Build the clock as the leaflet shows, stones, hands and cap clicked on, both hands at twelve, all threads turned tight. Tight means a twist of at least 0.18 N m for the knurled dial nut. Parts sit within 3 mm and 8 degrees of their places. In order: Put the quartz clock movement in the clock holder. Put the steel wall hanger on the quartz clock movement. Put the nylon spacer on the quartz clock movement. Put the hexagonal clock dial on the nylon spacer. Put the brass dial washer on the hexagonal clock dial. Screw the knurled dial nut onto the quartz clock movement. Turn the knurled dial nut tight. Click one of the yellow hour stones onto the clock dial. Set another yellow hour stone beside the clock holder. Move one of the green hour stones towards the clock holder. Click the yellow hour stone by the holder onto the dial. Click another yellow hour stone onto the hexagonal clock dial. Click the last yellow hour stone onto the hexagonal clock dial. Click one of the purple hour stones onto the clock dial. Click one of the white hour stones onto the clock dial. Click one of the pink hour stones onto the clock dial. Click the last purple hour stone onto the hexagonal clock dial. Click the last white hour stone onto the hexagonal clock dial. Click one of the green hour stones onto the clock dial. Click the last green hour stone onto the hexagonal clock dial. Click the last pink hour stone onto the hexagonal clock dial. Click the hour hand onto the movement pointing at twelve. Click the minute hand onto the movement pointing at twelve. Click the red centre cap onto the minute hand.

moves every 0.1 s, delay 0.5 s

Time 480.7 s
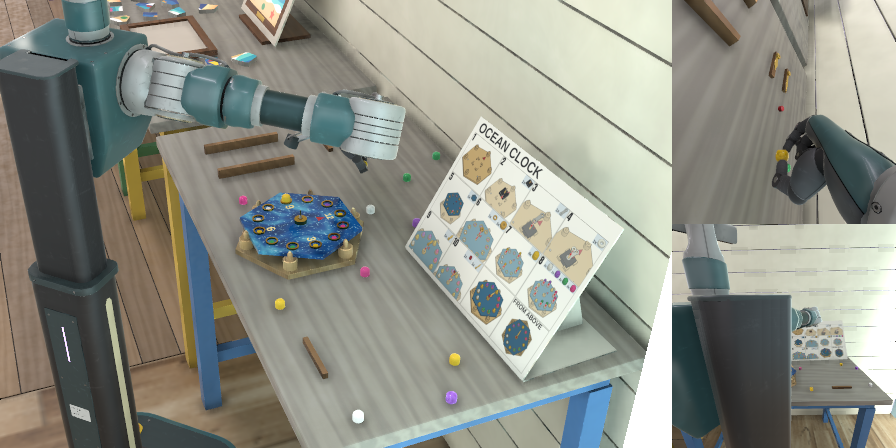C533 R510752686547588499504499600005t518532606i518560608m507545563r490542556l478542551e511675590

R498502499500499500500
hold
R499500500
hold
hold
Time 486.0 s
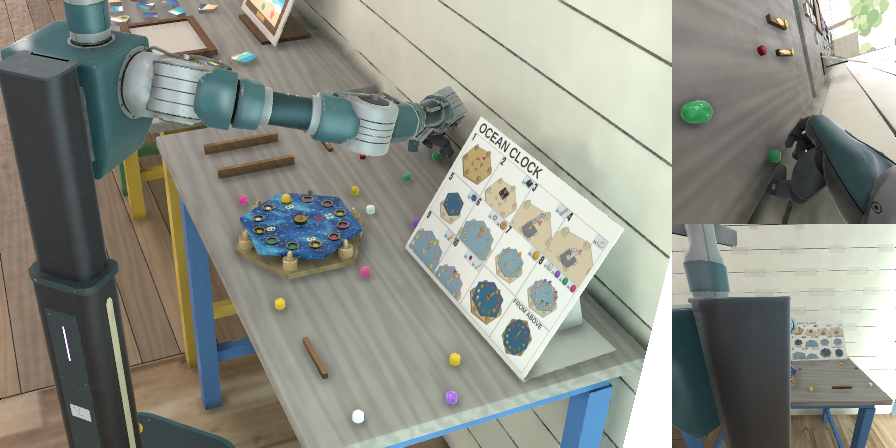C533 R555758723539586531438499579016t517525607i517569608m507543574r490540566l479539560e510691625

R499502500
R499506500
R499509499
R498508499499500500500
R498504499
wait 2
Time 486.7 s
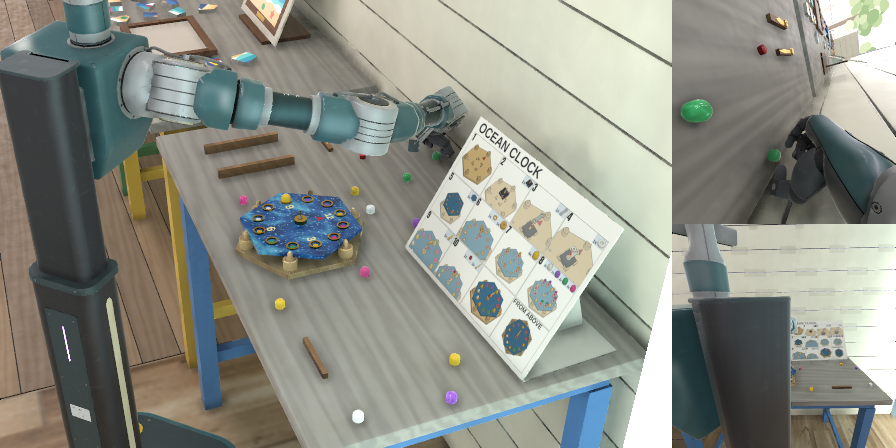C533 R555758723540586531439500579016t517525607i517569608m507543574r490540566l479539560e510691626

Rt500503500i500497500
R499499499501501500500t500505500i500495500
Ri500495500
R498499499500500500500t501503500i501495500
Ri501495500
Ri501495500
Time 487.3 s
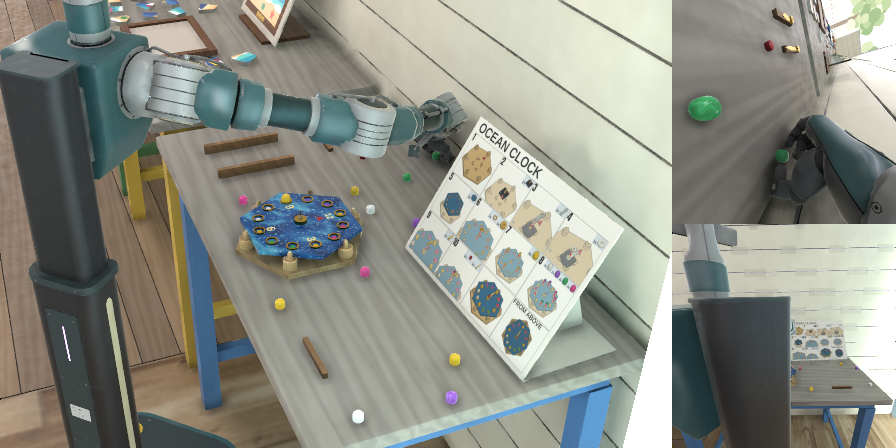C533 R555761723539587530439500579016t517525607i517569608m507543574r490540566l479539560e509693627

Rt500502500i500495500
Rt500500499i500499499
Rt500503498i500497498m500500498r500500498l500500498
Rt500506497i501495497m500500497r500500497
Ri501494497m500500497r500500497l501500497
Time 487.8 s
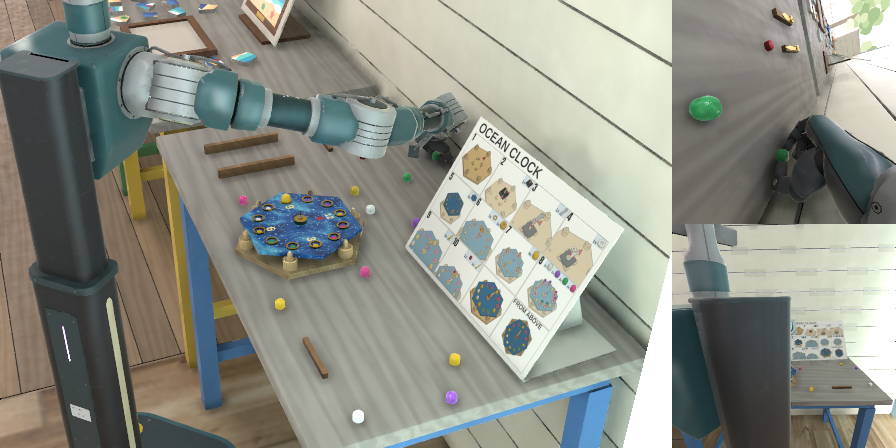C533 R555761723539587531439500579007t518530607i518561608m507543574r490540566l479539560e509693627

Rt500506498i501492497m500500497r500500497
Rt501506498m500500497r500500497l501501498
R498497500m500500497r500500497l500500498
R498493500m500500497r500500497l500500498
R498487499
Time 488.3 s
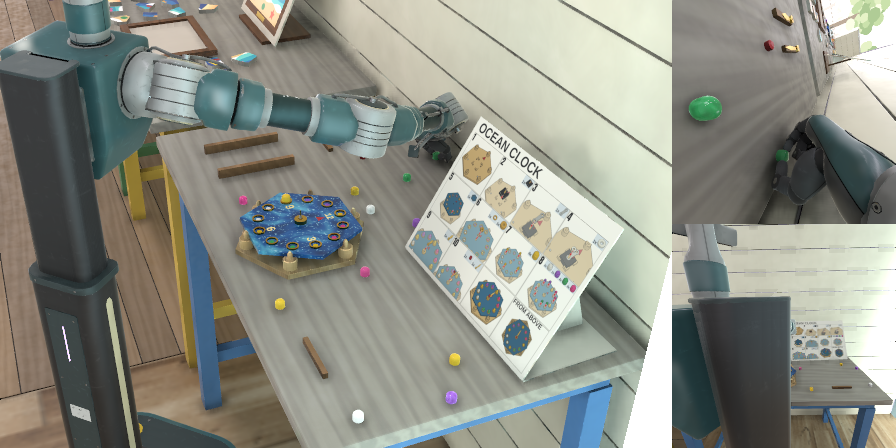C533 R555761723539587531439500579005t518532606i518560608m507543572r490540564l479540558e509693627

R494483497t500506497m500500497r500501497l500501498
R488480495
R483479494m500500497l500501498
R482479493
R486487495m500501498r500501499l500501498
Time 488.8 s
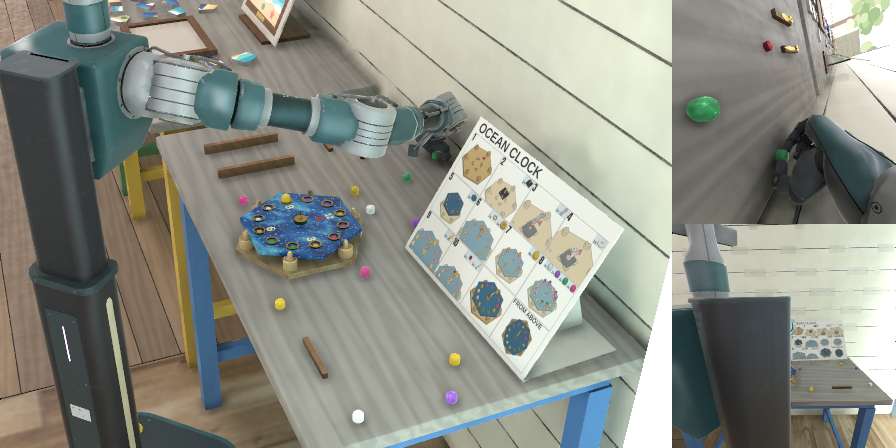C533 R555759723539587531439500579004t518532606i518560608m507543567r490540560l479540554e510692626

hold
R498499500
Rr499501499
hold
hold
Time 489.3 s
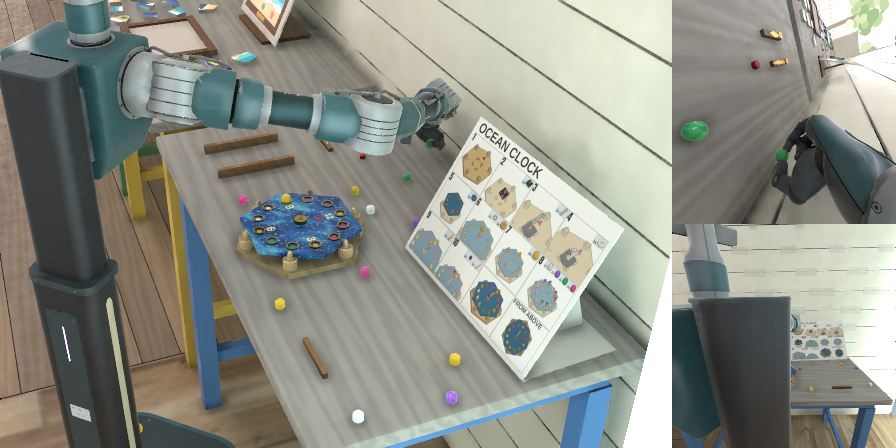C533 R549750720540587530439500579004t518532606i518560608m507544563r490541557l478541552e512686617

R486498492500503499500e502492488
R472498485500507499500e503486475
R461497478501510500500e503481468
R457498476501511500500e501484470
R455499476500511501500
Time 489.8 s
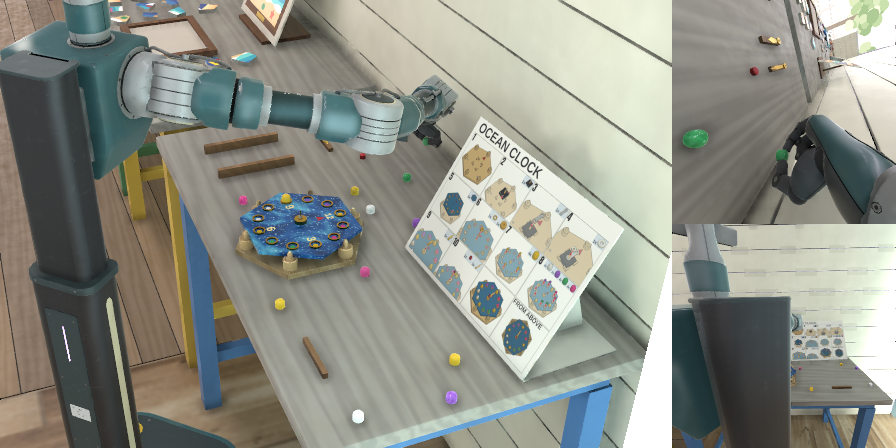C533 R549750720539587530439500579005t518532606i518560608m507544563r490542556l478542551e512686617

R455500477500511501500
R455500476500512501500
R452501474500513500500
R450500473500514500500
R449500472500514500500
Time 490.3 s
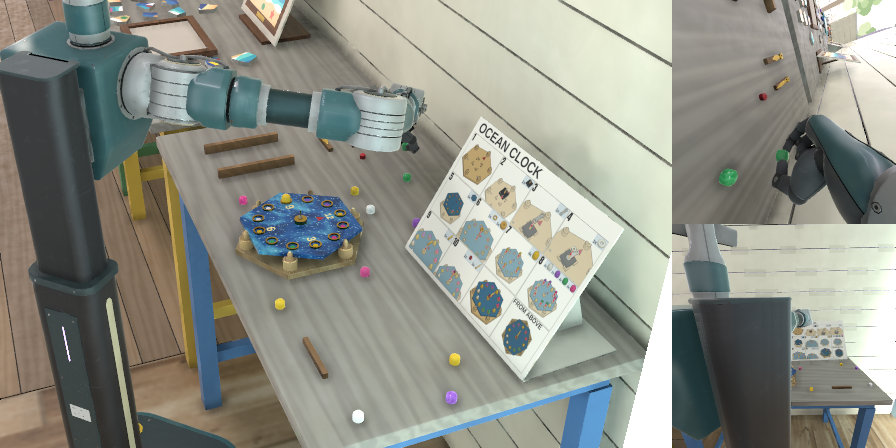C533 R532750710544586524452500588005t518532606i518560608m507544563r490542556l478542551e513678603

R451502473500514500500
R455508475500513500500
R464515481500510500500
R479521490t500505498i502492496m500501500r500501500
R493522496
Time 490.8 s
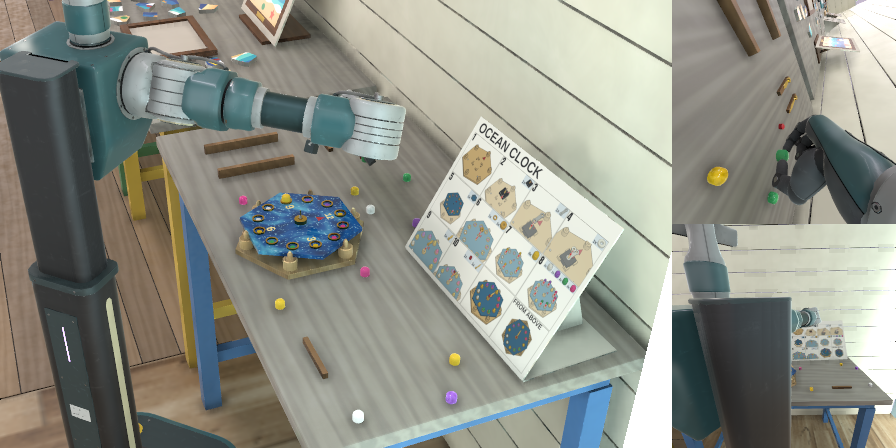C533 R506750695548587512475500597005t518532606i518560608m507544563r490542556l478542551e511677593

R499518499
R499511499
R498505500
hold
hold
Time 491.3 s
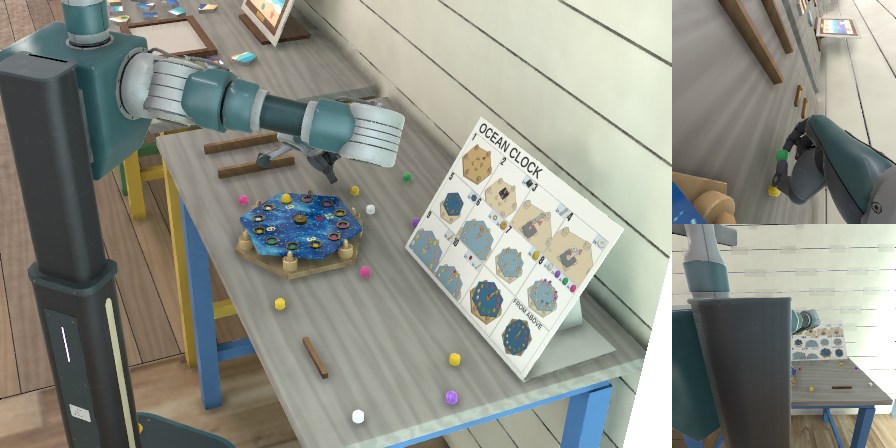C533 R495758688549587507486500599005t518532606i519560608m507545563r490543556l478542551e511681595

hold
R499499499501501500500t500503498i500495497
Rt500501500i500499500
Rt500499500i500501500
R499499500t500498500i501501500
Rt500497499i500502499
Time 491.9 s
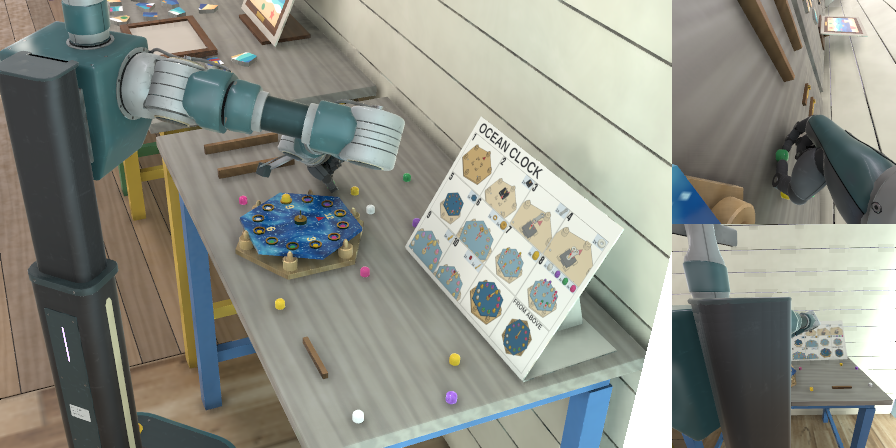C533 R495761688549587507486500599005t518532606i519560608m507545563r490543556l478542551e511682595

R499497500t500497500
R499488500t500493500i499508499m500499503r500499502l500499502
R499477500t499493500i498509499m500498507r500497504l500499503
R499472500t499495500m500498507r500498506l501498506
R498474499i499502500m500499507r500499503l500499504
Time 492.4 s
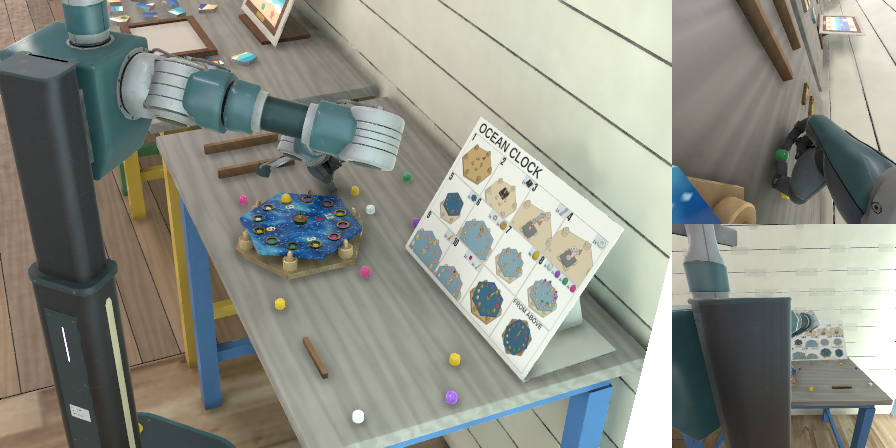C533 R495761688549587507487499599009t518530606i519562609m507545563r490543556l478542551e511682595

R498483500r500500502l500500503
Rm500501503r500500502l500500502
hold
R499500499r500500502
Rr500500502l501500501
